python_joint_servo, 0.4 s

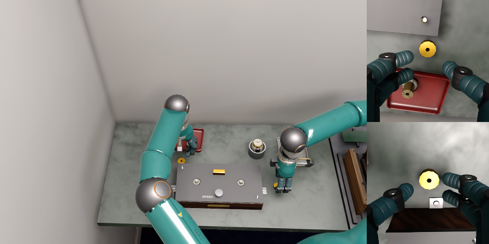R joints 126 68 -71 129 106 -90 -64, 395 -117 846, 0 1 -100, -89 45 0, 33, tips 0 -26 146, 12 24 147, -12 25 147. L joints 145 49 -107 66 -60 84 104, 634 126 879, 0 1 -100, 46 89 0, 33, tips 0 26 145, 12 -24 147, -12 -24 146. Torso joints 293. Base. Camera -27 391 1963, 56 -24 -79, -45 -89 -4
right.servo_j([2.191, 1.194, -1.242, 2.243, 1.849, -1.577, -1.117])
right.gripper.move(0.033)
right.move_thumb(0.000, -0.026, 0.146)
right.move_index(0.012, 0.024, 0.147)
right.move_middle(-0.012, 0.025, 0.147)
left.servo_j([2.528, 0.847, -1.874, 1.145, -1.039, 1.472, 1.812])
left.gripper.move(0.033)
left.move_thumb(0.000, 0.026, 0.145)
left.move_index(0.012, -0.024, 0.147)
left.move_middle(-0.012, -0.024, 0.146)
torso.move(0.293)
base.move(0.000, 0.000, 0.000)

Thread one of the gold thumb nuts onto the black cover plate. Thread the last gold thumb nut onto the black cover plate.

right.servo_j([2.179, 1.192, -1.247, 2.249, 1.833, -1.569, -1.114])
right.move_thumb(0.000, -0.025, 0.145)
left.servo_j([2.527, 0.847, -1.874, 1.146, -1.040, 1.471, 1.812])
left.move_thumb(0.000, 0.025, 0.145)
